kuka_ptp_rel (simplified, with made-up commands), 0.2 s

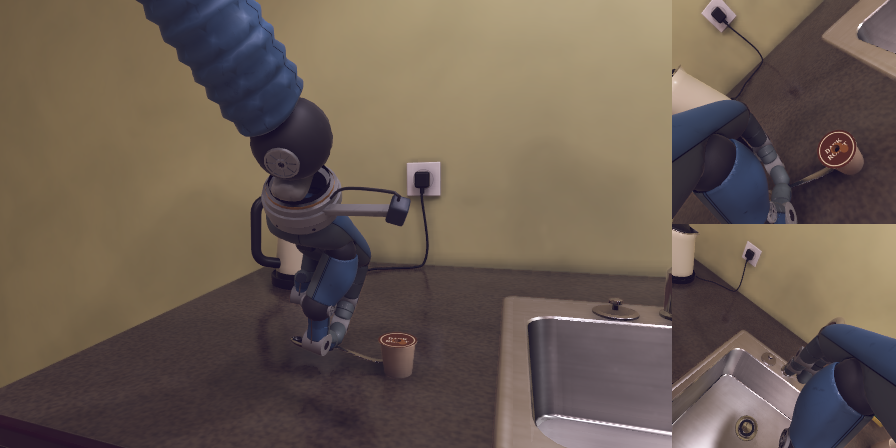R joints 154 58 28 103 -84 -50 35, 693 -485 296, 0 0 -100, 100 0 0, 154, tips 26 -17 196, 37 167 199, 7 168 200, -22 168 194. L joints 121 -24 14 77 -68 -23 81, 804 -29 23, 1 17 -98, -100 6 0, 0, tips 30 -63 176, 34 -83 178, 11 -70 111, -19 -66 99. Torso joints 346. Camera 232 -199 279, 96 25 -14, 25 -97 -4

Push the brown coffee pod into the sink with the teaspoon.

R: PTP_REL {A1 -0.05, A2 -0.01, A3 0.00, A4 -0.01, A5 -0.02, A6 0.04, A7 0.01}
L: PTP_REL {A1 -1.17, A2 0.67, A3 1.78, A4 -1.80, A5 -1.10, A6 -2.17, A7 -0.37}
L: GRIP(0.3)
